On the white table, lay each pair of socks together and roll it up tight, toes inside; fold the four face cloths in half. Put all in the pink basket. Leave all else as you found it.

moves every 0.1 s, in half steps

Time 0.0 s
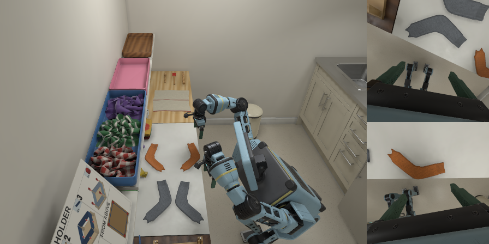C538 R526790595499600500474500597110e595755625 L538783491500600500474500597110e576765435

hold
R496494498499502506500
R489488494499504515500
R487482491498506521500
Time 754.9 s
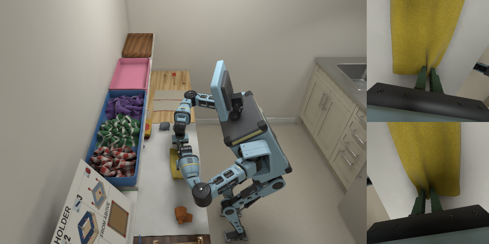C538 R497833594500600499401500487014e516772669 L505832536499600500599501512010e526781462

R500506500500502500496
hold
L498506499499500497497
hold
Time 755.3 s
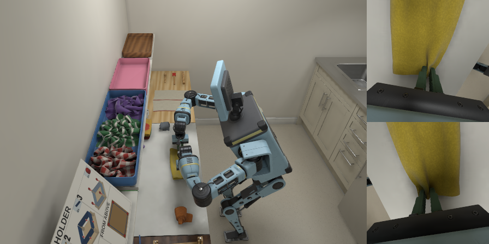C538 R497833594499600499401499488013e516772669 L505832536500600500599500512008e526781462

R501506503501500498497 L498504499500500500500
R501506503501500498506
hold
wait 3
R499496502 L498496499
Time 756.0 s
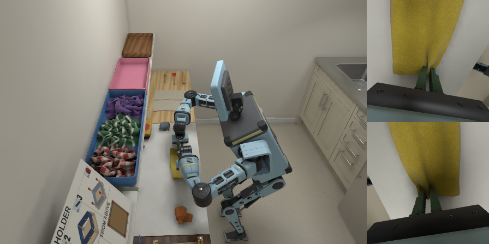C538 R497833594500600499401500488012e516772669 L505832536500600500599500512008e526781462

R497486501 L496484498
R494472499502502501506 L492470498500502500500
R493460496502504501500 L491460500
R493456496501504503506 L488458498498504504500
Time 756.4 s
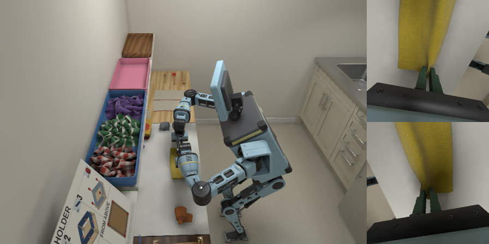C538 R496826593500600500400500490010e515769669 L503825536500600500599500511008e526778462

R490456497501504507500 L485458499498504508500
R490456497500504509506 L483458498498504508500
R490456497500504509500 L481458497498502508500
R490456497500502509500 L481458497500502509500
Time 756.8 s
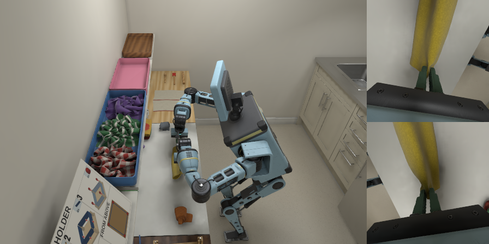C538 R494816593493600500401493493010e515765669 L499816535493600499599507508008e524773462

R490458497501502507500e497472496 L483460498500504509500
R490456497501504507500e499470497 L484460496500504509500e498472499
R490456497500504509500e501472498 L483458498500504509500
R493456496499502511500 L486456497500502509500
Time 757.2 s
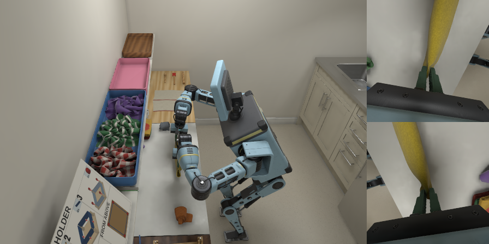C538 R492807592487599500401487495010e515758668 L496807535487599499599513505008e524767462

R496458498499502511500 L492460498499502511500
R499458497500500513500 L495458497498500512500
R501456498500500513500 L496456498500500513500
R503456499500500513506 L498456499500500513500
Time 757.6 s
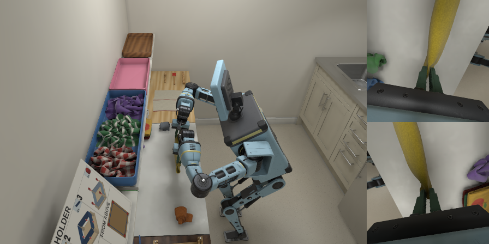C538 R492797591477597499403477495010e515754668 L495797534478597499597522505008e524762462

R503456499500500513500 L500456500500500513500e503464495
R502456501500500513500 L500454500500500513500e506452494
R503456499501500512500 L501456498500500513500e507454495
R501464498500500509500 L499464497499500511500
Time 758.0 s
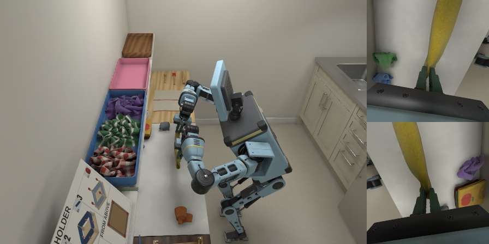C538 R492788591468595499405468495010e516749668 L495788534468595498595532505008e525754461

R501478498501500507500 L499478497499500506500
R500490500500500504500 L500488500
R500496500
hold
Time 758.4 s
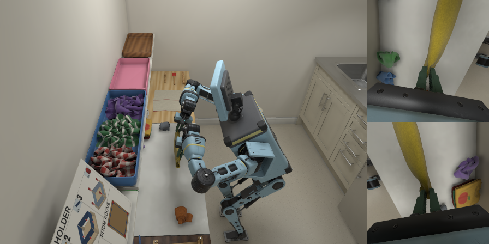C538 R492786591466594499406466495010e516747668 L495785534466594498594534505008e525752461

hold
hold
hold
hold
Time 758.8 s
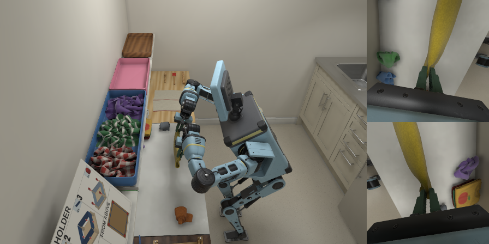C538 R492786591466594499406466495010e516747668 L495785534466594498594534505008e525752461

hold
hold
R500494500e500496500 L500494500501500503500e499502502
R500482500e498498499 L500482500e499500502
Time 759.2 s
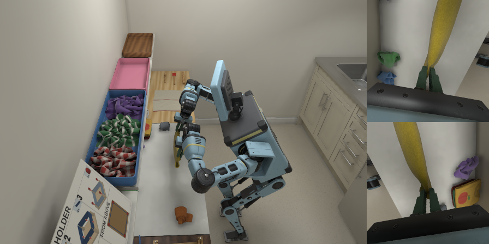C538 R492784591466594499406466495010e516747668 L495784534466594498594534505008e525752461

R500472500e497494496 L500472500e499492506
R500464500501500503500e498486495 L500462500e501482507
R500452500e501474494 L499452502e501472507
R502446501e501472494 L500444500e501468507
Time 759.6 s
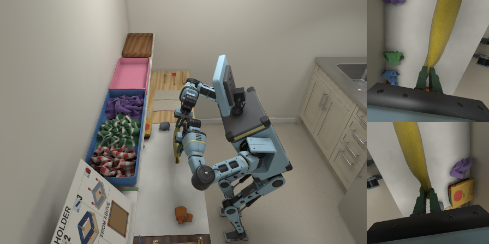C538 R492775591465594499407465495010e516744667 L495775534466594498594535505008e525748462

R500452500e501474494 L500452500499500502500e502472505
R500456500e503472495 L500456500e504468505
R500454500e505464496 L500454500e505462503
R500456500e505464498 L500456500e505462503
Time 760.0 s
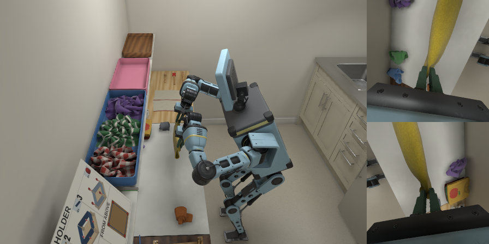C538 R492765591465594499407465495010e517737666 L495764534465594498593535505008e526741463

R500464500e505470498 L500464500e505468503
R500464500e507470499 L500464500e508468502
R500454500499500502500e508462498 L500454500e510460503
R500452500e510458498 L500452500499500502500e511456501
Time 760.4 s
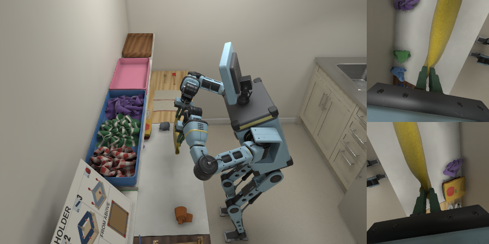C538 R492755591464593499407464495010e518729666 L495755534465594498593535505008e527733464

R502458501e510462498 L500458500e511460501
R502464501e510466498 L500464500e513464500
R500460500e513462498 L500460500e515460501
R500460500501500503500e515458497 L502460501502500501500e518458501
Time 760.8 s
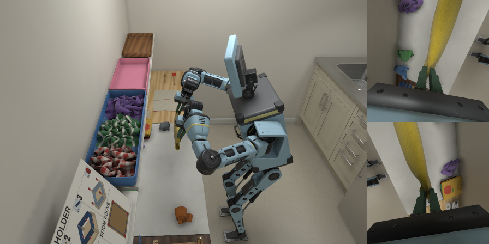C538 R492748591464593499407464495010e521721665 L495747534464593497593536505008e530724465

R500460500e517458498 L502460501e520460501
R500460500e520460497 L500460500e520460504
R500460500e522462496 L500460500e522460505
R500464500e525466495 L500464500e524462506
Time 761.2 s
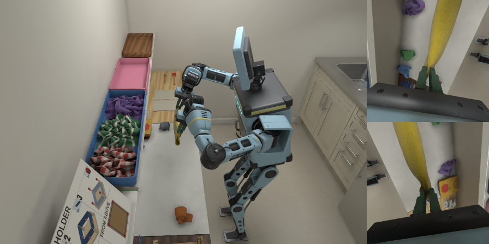C538 R493738591463593499407463495010e525712665 L495737534464593498593536505008e534715465

R500472500499500497500e528470495 L500472500e528468508
R499486502e528478495 L498486499498500499500e529476509
R497500501499500497500e517496493 L497500501499500497500e519494508
R497508501e503510495 L496508500e504508505
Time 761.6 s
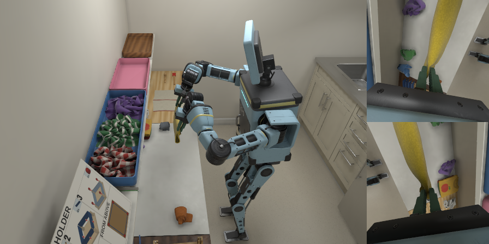C538 R492735591466594499406466495010e531708664 L495735534466594498594534505008e540710467

R498508499 L498506499501500498500
hold
hold
hold
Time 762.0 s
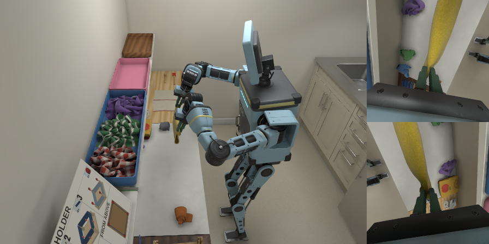C538 R492736591465594499406465495010e530709663 L495736534466594498594534505008e539711467

hold
R499498502501500498500
hold
L500498500
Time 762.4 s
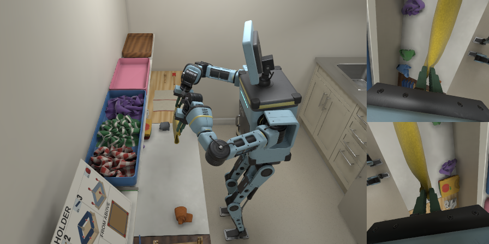C538 R492736591466594499406466495010e530709663 L495736534466594498594534505008e539711467

hold
hold
hold
hold
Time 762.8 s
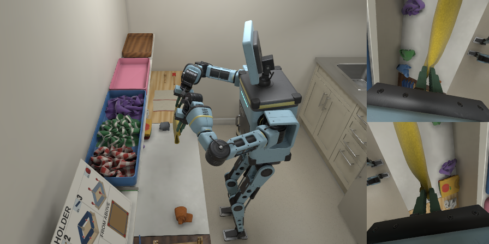C538 R492736591466594499406466495010e530709663 L495736534466594498594534505008e540711467

B500499500
B501496500
B501493500
B501489500
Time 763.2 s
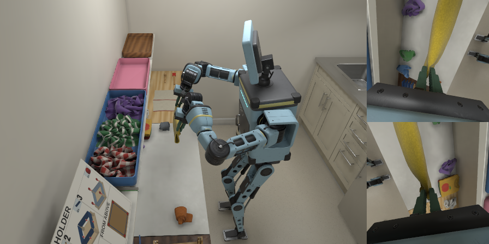C538 R492736593466594499406466495010e530709665 L494736536466594498594534505008e539711469

B502486500
B503483500
B503480500
B503477500
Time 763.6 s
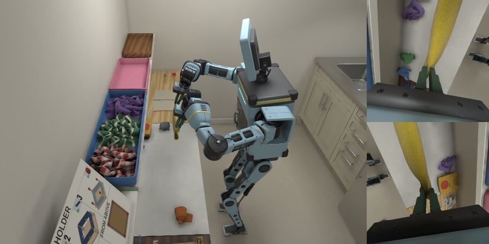C538 R490736601466594499406466495010e528709672 L493736544466594498594534505008e538711476

B504474500
B504472500
B505470501
B505468501
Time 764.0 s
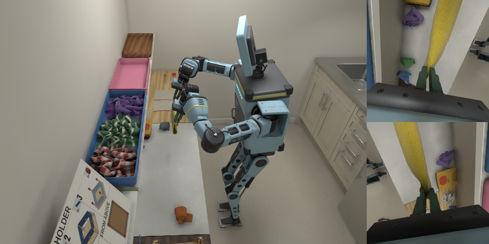C538 R488736613466594499406466495010e526709684 L490736556466594498594534505008e535711488

B505466500
B505465500
B505464500
B506462500
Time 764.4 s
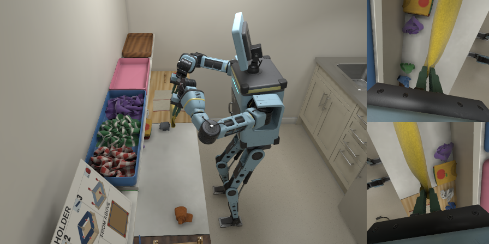C538 R485736629466594499406466495010e523709699 L487736572466594498594534505008e533711503

B506461500
B506461501
B506461501
B506461500
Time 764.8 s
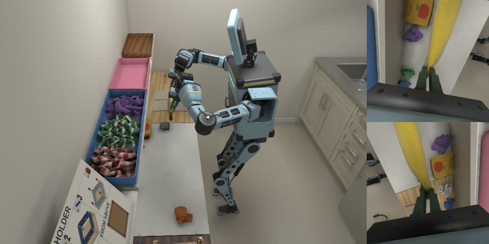C538 R481736646466594499406466495010e519709716 L484736588466594498594534505008e529711520

B505461500
B505462500
B506463500
B506464500
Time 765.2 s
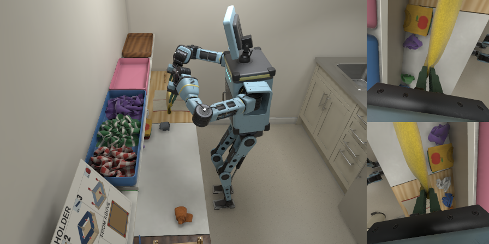C538 R478736662466594499406466495010e516709732 L481735605466594498594534505008e526711536

B505466500
B504468500
B504470500
B504472501
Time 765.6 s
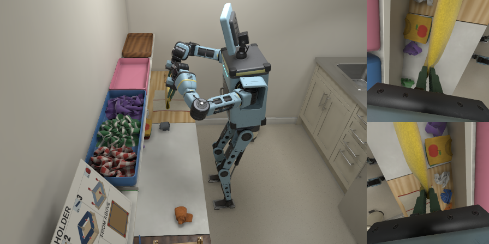C538 R475736676466594499406466495010e513709746 L478735618466594498594534505008e523711550

B504474501
B504477500
B503479500
B503482500
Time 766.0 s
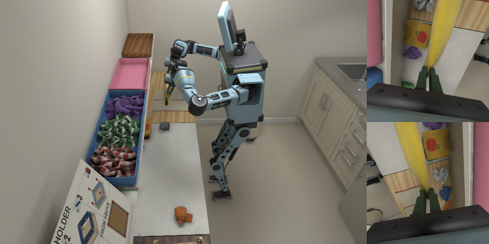C538 R473736685466594499406466495010e511709756 L476736628466594498594534506008e521711560

B502486500
B502489500
B501492500
B501495500
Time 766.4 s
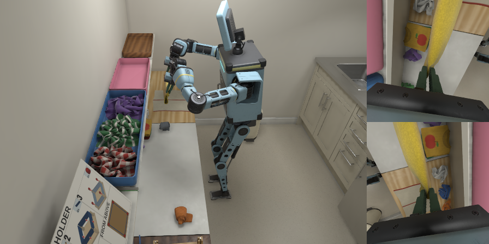C538 R472736690466594499406466495010e510709762 L475736632466594498594534505008e520711566

hold
hold
hold
hold
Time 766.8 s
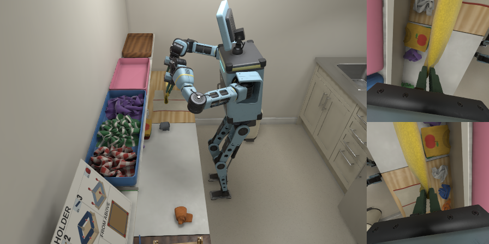C538 R472736690466594499406466495010e509709762 L475736632466594498594534506008e520711566

hold
R499488502501500503500 L499488502501500503500
R500474500499500506500e503474506 L501474503499500506500e502474496
R502460501500500509500e508458511 L502460501500500509500e506454494
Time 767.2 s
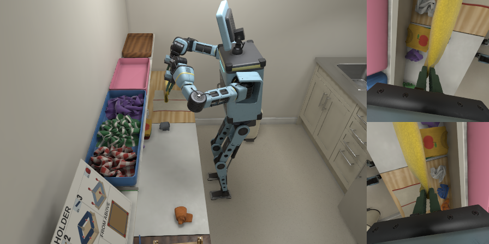C538 R472732690463593499407463495010e510706762 L475732633463593498593537505008e520709566

R503452504499500511500e509458509 L501452503499500511500e508446493
R503448504498500512500e509456509 L501450503501500512500e509446496
R501448503500500513500e511452508 L501450503501502512500e506456497
R499448502501500512500e509458505 L499448502501502512500
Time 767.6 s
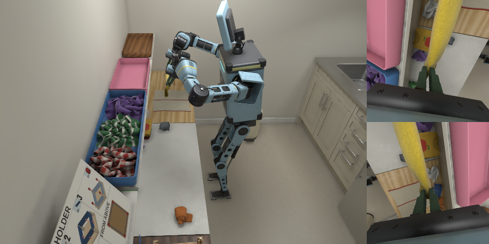C538 R472721691455589498411455495010e512697764 L475721633455589498589545505008e522698565

R501448503499500511506 L501446503500500513500
R501448503498502512500 L500450504498500512500e507462504
R499448502500502513500 L500448504498500512500e513452500
R499448502500500513500 L497448501500500513500e513458500
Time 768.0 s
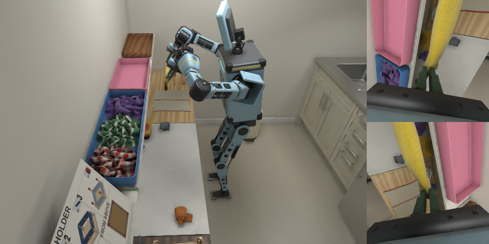C538 R472709691447585498415447496009e513690765 L475709634447585497585553504008e523690565

R497448501500500513500e512466504 L496448500500500513500e509470500
R495448502499500515500e517456507 L493450501500500513500e505476503
R493446501499500515500e516460504 L495446502500500516500
R493446501500500516500 L495446502500500516500
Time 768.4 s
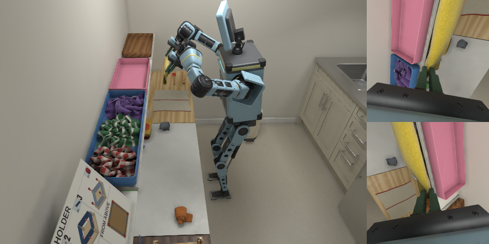C538 R471698691438579497422438497009e516682765 L474698634438578497578562504008e525684566

R494446499500500516500 L494446499499500515500
R494448499499500518506 L492448498498500517500
R493448501499500518500 L491446500499500518500
R493446501499500515500 L493446501500500516500
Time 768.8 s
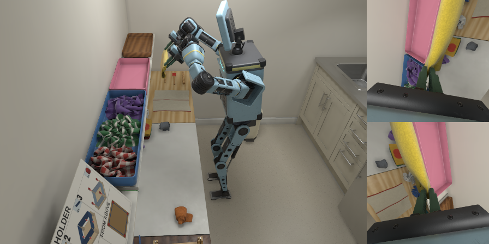C538 R470686691429570497430429497009e518678765 L472686634429570497570571504007e527679566

R493448501499500515500 L493448501499500515500
R496458500500500513500 L495460502500500513500
R496472500500500509500 L497474501500500509500
R497486501500500504500 L498486499
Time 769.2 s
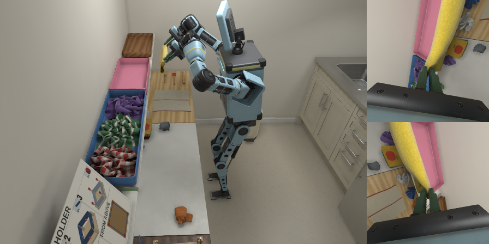C538 R469679691424565496436424497009e519675764 L472679634424565496565576503007e528676567

hold
R500500500
hold
hold
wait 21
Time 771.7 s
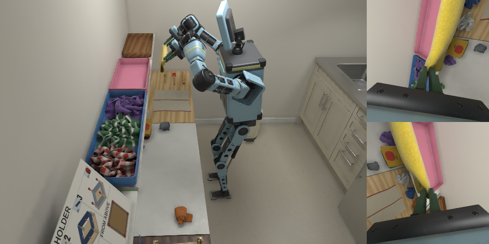C538 R469678691423564496436423497009e519675764 L472679634424565496565576503007e528676567

R490502502 L491502500
R481504501 L481504501
R470506502499500502500 L469506504499500502500
R462508503 L461506504
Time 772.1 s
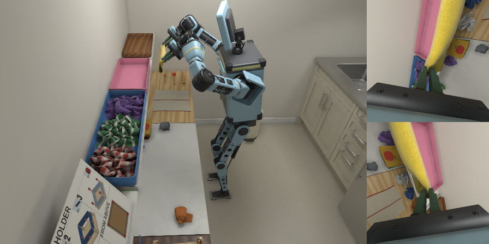C538 R465679691423564496436423497009e519676764 L468679634424564496564577503007e527676568

R460508506 L460508503501500503500
R461508504501500503500 L461508504
R461508504 L461506504
R460508503 L461506504499500502500
